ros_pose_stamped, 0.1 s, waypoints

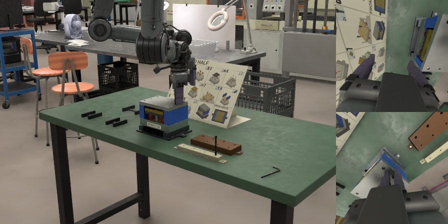R 213 30 147, 0 0 -100, -11 -99 0, 15. L 302 199 170, 0 0 -100, -94 -34 0, 94. Base. Camera -388 -1604 622, 31 91 -29, 94 -33 -2
right_pose: {position: {x: 0.2131, y: 0.0295, z: 0.1472}, orientation: {x: -0.999, y: 0.054, z: 0.002, w: 0.000}}
right_gripper: {position: 0.0149}
left_pose: {position: {x: 0.3015, y: 0.1988, z: 0.1701}, orientation: {x: -0.819, y: 0.574, z: -0.001, w: 0.002}}
left_gripper: {position: 0.0937}
base: {forward: 0.0000, left: 0.0000, turn_left: 0.000}

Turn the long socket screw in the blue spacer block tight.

right_pose: {position: {x: 0.1911, y: 0.0376, z: 0.1462}, orientation: {x: -0.998, y: 0.055, z: -0.002, w: 0.000}}
right_gripper: {position: 0.0138}
left_pose: {position: {x: 0.3005, y: 0.2000, z: 0.1699}, orientation: {x: -0.819, y: 0.574, z: 0.000, w: 0.002}}
base: {forward: -0.0002, left: -0.0001, turn_left: 0.000}
